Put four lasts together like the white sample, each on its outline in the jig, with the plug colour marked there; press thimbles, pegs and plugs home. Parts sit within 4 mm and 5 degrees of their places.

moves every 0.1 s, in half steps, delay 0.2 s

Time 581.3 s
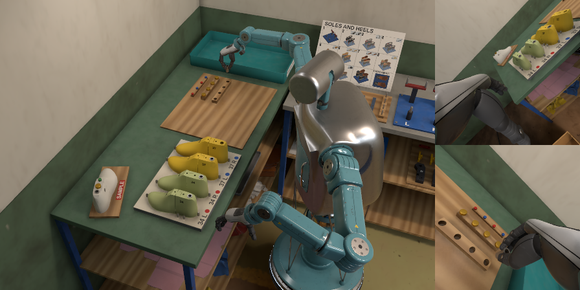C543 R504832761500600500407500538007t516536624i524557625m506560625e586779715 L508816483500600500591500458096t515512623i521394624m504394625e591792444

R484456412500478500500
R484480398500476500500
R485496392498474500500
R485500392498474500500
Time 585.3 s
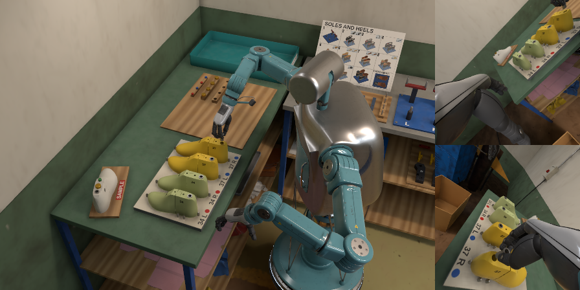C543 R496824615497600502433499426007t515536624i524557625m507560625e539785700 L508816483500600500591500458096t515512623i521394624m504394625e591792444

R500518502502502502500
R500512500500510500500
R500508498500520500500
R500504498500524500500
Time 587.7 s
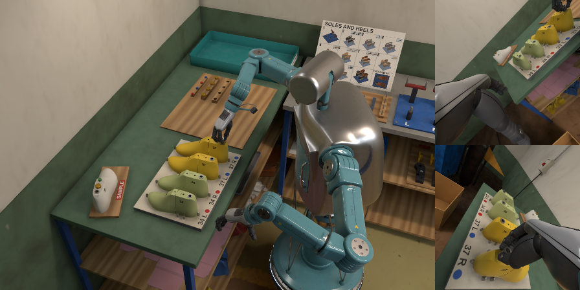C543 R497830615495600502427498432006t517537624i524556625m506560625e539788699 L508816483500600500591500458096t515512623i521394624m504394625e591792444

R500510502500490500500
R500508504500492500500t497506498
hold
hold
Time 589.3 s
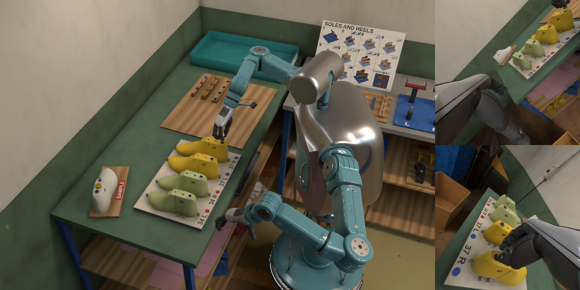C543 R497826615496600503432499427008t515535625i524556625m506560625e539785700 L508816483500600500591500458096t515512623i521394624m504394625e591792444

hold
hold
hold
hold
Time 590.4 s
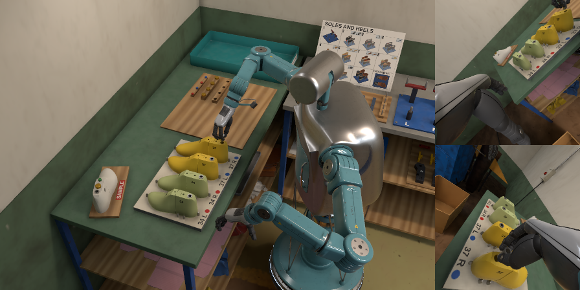C543 R497826615495600499432496427007t515535625i524555625m506560625e541786701 L508816483500600500591500458096t515512623i521394624m504394625e591792444

R500500502492500500500
R500500502492500500500
R500500502490500500500
R500500502492500500500
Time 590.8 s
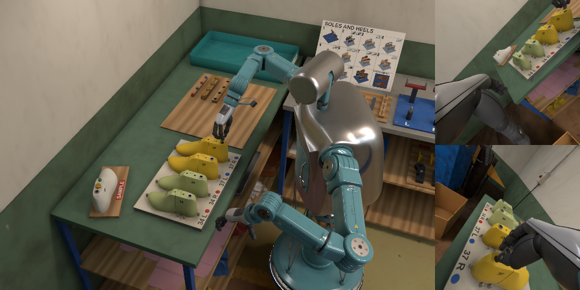C543 R497826615495600491432490427007t515535625i524555625m506560625e544786703 L508816483500600500591500458096t515512623i521394624m504394625e591792444

R500500500496500500500
hold
R500500500
hold
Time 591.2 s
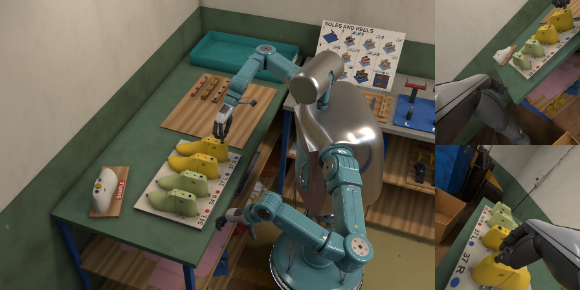C543 R497826615495599486432486428007t515535625i524555625m506560625e547787705 L508816483500600500591500458096t515512623i521394624m504394625e591792444

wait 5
R500508500
R500516500498500498500t499504499
R500518500
R500516500
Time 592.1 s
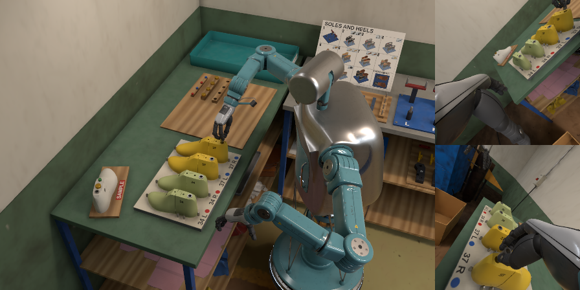C543 R497826615495599486432486428007t515535625i524555625m506560625e547787705 L508816483500600500591500458096t515512623i521394624m504394625e591792444

R500510500500510500500
R500506500500520500500
R500504498500524500500
R500504498500526500500
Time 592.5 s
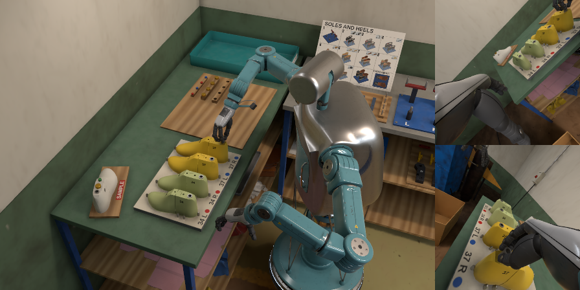C543 R497829615496599485430487430007t515535625i524555625m506560625e547788705 L508816483500600500591500458096t515512623i521394624m504394625e591792444

R500502498500526500500
R500500498500524502500
hold
R500500502500506500500
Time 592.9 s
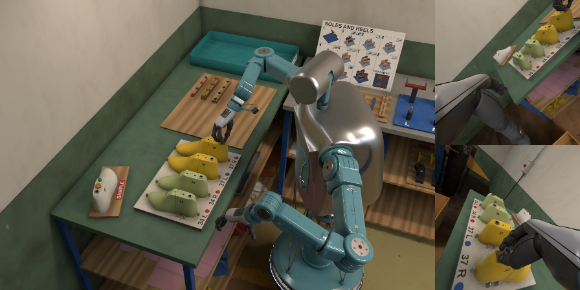C543 R497830615493599486417487446007t515535625i524555625m506560625e546789704 L508816483500600500591500458096t515512623i521394624m504394625e591792444

hold
R500500500
R500500500502498500500
R500500500502496500500
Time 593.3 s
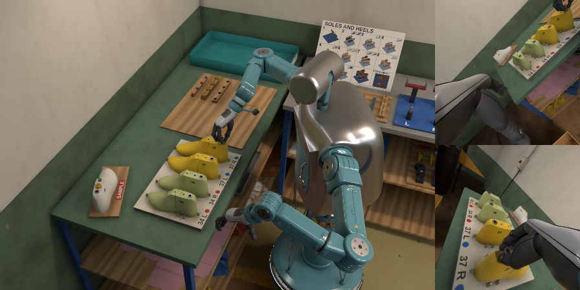C543 R497830615492599487415486450007t515535625i524555625m506560625e545790703 L508816483500600500591500458096t515512623i521394624m504394625e591792444

R500502500500492500500
R500502500500492500500
R500502500500492500500
R500500500500492500500
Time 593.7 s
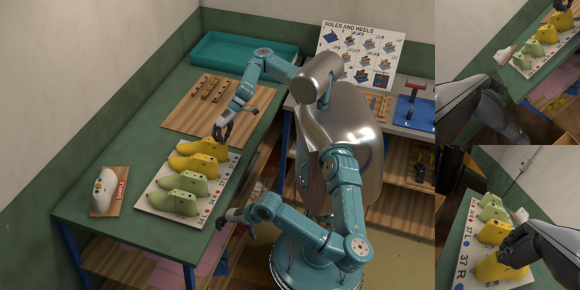C543 R497830615492599487417486446007t515535625i524555625m506560625e545790703 L508816483500600500591500458096t515512623i521394624m504394625e591792444

R500500502500490500500
R500500502500490500500
R500502500500492498500
R500502500500492500500
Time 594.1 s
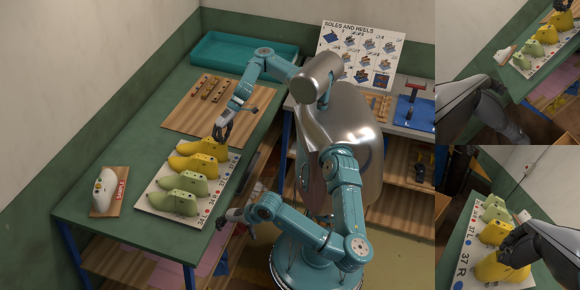C543 R497830615493599487420486442007t515535625i524555625m506560625e546789704 L508816483500600500591500458096t515512623i521394624m504394625e591792444

R500502500500492500500
R500502500500492500500
R500500500500490500500
R500500500500490500500
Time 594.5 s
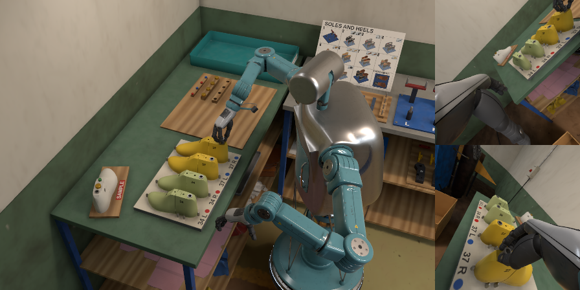C543 R497831615494599487424487437007t515535625i524555625m506560625e546789704 L508816483500600500591500458096t515512623i521394624m504394625e591792444

R500500500498492500500
R500502500498492500500
R500502500500492500500
R500502500500492500500
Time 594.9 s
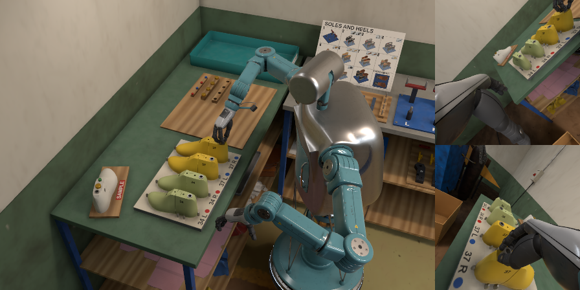C543 R497831615495599485428486432007t515535625i524555625m506560625e547789705 L508816483500600500591500458096t515512623i521394624m504394625e591792444

R500500500500492500500
hold
hold
hold
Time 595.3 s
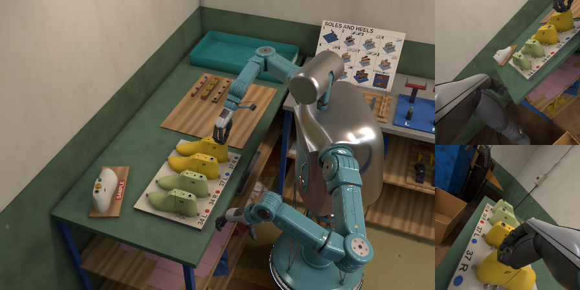C543 R497831615496599485433486427007t515535625i524555625m506560625e547789705 L508816483500600500591500458096t515512623i521394624m504394625e591792444

Rt499502500m500499500
Rt500501500m500499500
Rt500499500i500501500m500501500
Rt500498500i500502500m500502500
Rt500497500i500503500m500502500
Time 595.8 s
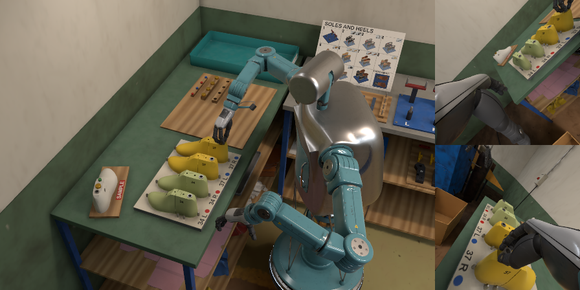C543 R497831615496599485433486427008t515535625i524555625m506561625e547789705 L508816483500600500591500458096t515512623i521394624m504394625e591792444

Rt500497500i500504500m500503500
Rt500491500i500509501m500507500
Ri500509501
Rt500495500
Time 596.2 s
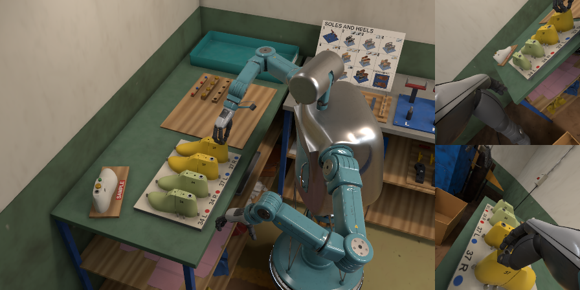C543 R497831615496599485433486427012t515533625i524557625m506563625e547789705 L508816483500600500591500458096t515512623i521394624m504394625e591792444

Rt500499500m501500500
Rm501498500
hold
R500492500m500499500
R500478500
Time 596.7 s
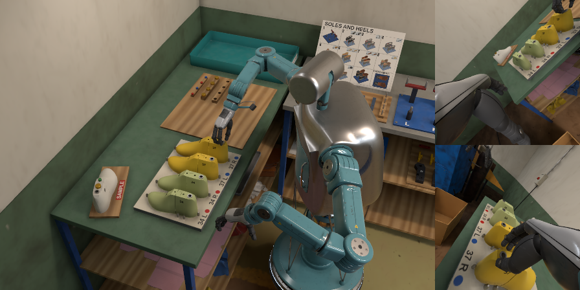C543 R497831615496599485433486427027t515526625i524567626m506569625e547789705 L508816483500600500591500458096t515512623i521394624m504394625e591792444

R490474494508500498500e478484490
R474482480520500494500
R470492474524500492500
R480500482518500494500
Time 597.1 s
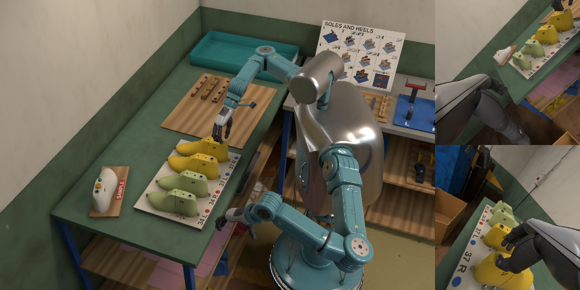C543 R496828615496599487433488427026t515526625i524567626m507567625e545787704 L508816484500600500591500458096t515512623i521394624m504394625e591792444

R492508494
R498516498
R500520500
R500518500
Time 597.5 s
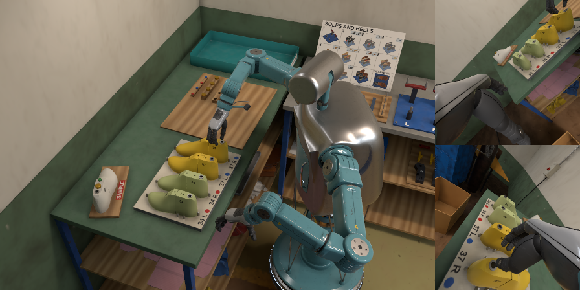C543 R492827611500600499432500426026t515526625i524567626m507567625e535786697 L508816483500600500591500458096t515512623i521394624m504394625e591792444

R500516500
R500516500
R500516500
R500518500
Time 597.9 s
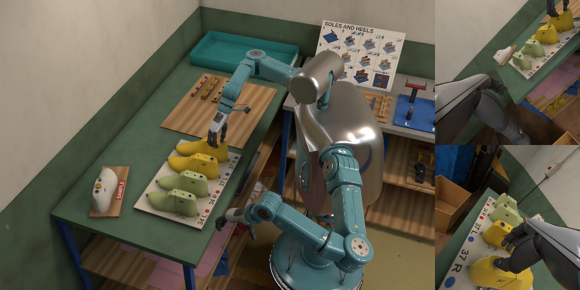C543 R492831611500600499432500426026t515526625i524567626m507567625e535788697 L508816483500600500591500458096t515512623i521394624m504394625e591792444

R500524500
R500530502
R502530502t500501500
hold
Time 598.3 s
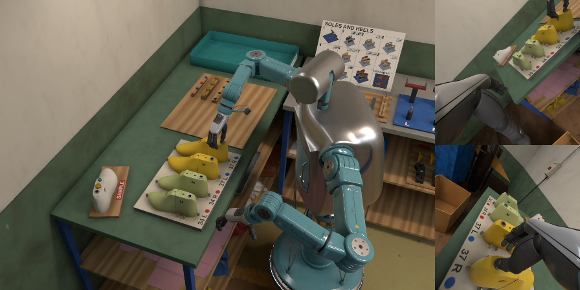C543 R492832611500600499432499426026t515526625i524567626m507567625e535789697 L508816483500600500591500458096t515512623i521394624m504394625e591792444

Rt501501500
hold
hold
R500508504
